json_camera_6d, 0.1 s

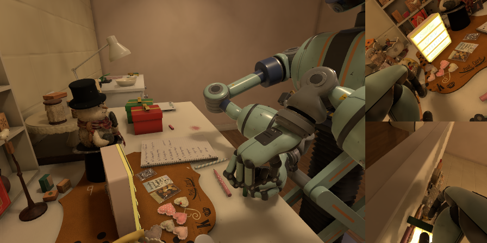R 159 166 521, -94 30 18, -7 35 -93, 17, tips 17 24 106, 17 69 108, 6 43 74, -10 40 67. L 140 133 404, 4 94 35, 98 -11 18, 17, tips 17 -24 106, 17 -69 107, 6 -43 75, -10 -40 66. Camera 379, -3 -94 -35
{"right": {"position": [0.159, 0.166, 0.521], "rotation": [0.340, 0.889, 0.307, -0.070, 0.349, -0.935], "gripper": 0.017, "thumb": [0.017, 0.024, 0.106], "index": [0.017, 0.069, 0.108], "middle": [0.006, 0.043, 0.074], "ring": [-0.010, 0.040, 0.067]}, "left": {"position": [0.140, 0.133, 0.404], "rotation": [-0.204, -0.335, 0.920, 0.978, -0.112, 0.176], "gripper": 0.017, "thumb": [0.017, -0.024, 0.106], "index": [0.017, -0.069, 0.107], "middle": [0.006, -0.043, 0.075], "ring": [-0.010, -0.040, 0.066]}}

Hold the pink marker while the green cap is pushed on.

{"right": {"position": [0.159, 0.166, 0.521], "rotation": [0.340, 0.889, 0.307, -0.069, 0.349, -0.935], "gripper": 0.016, "thumb": [0.017, 0.026, 0.106], "index": [0.017, 0.067, 0.108], "middle": [0.006, 0.043, 0.075], "ring": [-0.010, 0.040, 0.067]}, "left": {"position": [0.140, 0.133, 0.404], "rotation": [-0.204, -0.335, 0.920, 0.978, -0.112, 0.176], "gripper": 0.017, "thumb": [0.017, -0.024, 0.106], "index": [0.017, -0.069, 0.107], "middle": [0.006, -0.043, 0.075], "ring": [-0.010, -0.040, 0.066]}}
